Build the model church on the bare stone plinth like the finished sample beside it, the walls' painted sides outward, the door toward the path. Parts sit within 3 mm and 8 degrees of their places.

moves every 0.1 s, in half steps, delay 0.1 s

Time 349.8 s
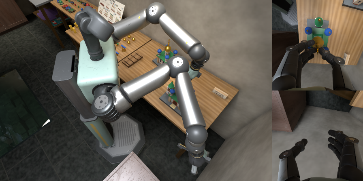C555 R568712288528594482553501585059t500461645i523538646m500538647r477538647e535620369 L569693407490599510572500569002t500511645i523483646m500491646r477483646e516601443

Lt500506500i500495500m500495500r500495500
Lt500511500i500492500m500490501r500492500
Li500494500m500490501r500494500
Li500497500r500497500
L497496503t500503500i500501500r500501500
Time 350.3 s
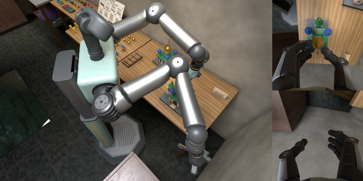C555 R568712288528594482553501585059t500461645i523538646m500538647r477538647e535620369 L569693407490599510572500569020t500520645i523476646m500482646r477476646e516601443

L497486503t500504500i500498500m500495500r500498500
L496472505t500507500i500494500m500493500r500494500
L494456515t500510500i500490500m500490500r500490500
L492444534t500512500i500488500m500488500r500488500
L486446564t500511500i500490500m500489500r500490500
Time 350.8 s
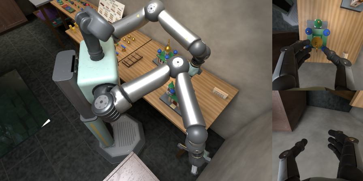C555 R568712288528594482553501585059t500461645i523538646m500538647r477538647e535620369 L568686409490599510572500569037t500528645i523470647m500473646r477470647e514598443

L484460586i500494500m500493500r500494500
L482474601i500498500r500498500
L482484601i500501500r500501500
L483492588e479484556
L486498570
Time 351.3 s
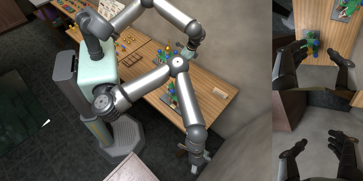C555 R568712288528594482553501585059t500461645i523538646m500538647r477538647e535620369 L564678432490599509572501569054t500537645i523463647m500465646r477463647e508590461

L490504546
L492510525
L495512511
L498510506
L497504501
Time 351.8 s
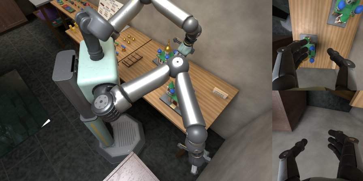C555 R567712288528594482553501585059t500461645i523538646m500538647r477538647e535620369 L563680441490599510572501569055t500537645i523464647m500465646r477464647e505589470

hold
hold
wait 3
L498498499
hold
hold
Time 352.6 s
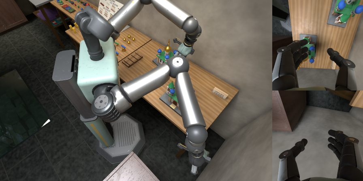C555 R568712288528594482553501585059t500461645i523538646m500538647r477538647e535620369 L563681441490599510572500569055t500537645i523464647m500465646r477464647e505589470

hold
hold
hold
hold
hold
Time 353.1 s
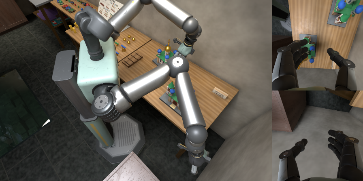C555 R568712288528594482553501585059t500461645i523538646m500538647r477538647e535620369 L563681441490599510572500569055t500537645i523464647m500465646r477464647e505589470

hold
hold
hold
hold
hold
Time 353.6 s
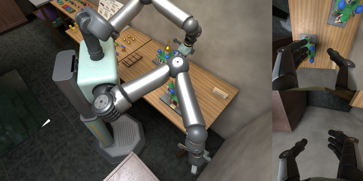C555 R568712288528594482553501585059t500461645i523538646m500538647r477538647e535620369 L563681441490599510572500569055t500537645i523464647m500465646r477464647e505589470

done
